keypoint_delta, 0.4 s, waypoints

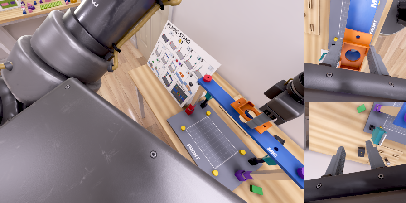R 492 322 -27, 0 100 0, -87 0 49, 42. L 299 328 140, 0 100 0, -87 0 -49, 49. Base. Camera 636, 0 86 51, 100 0 0

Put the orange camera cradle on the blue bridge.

R500500500 L500508500508500505491501495 B500500500
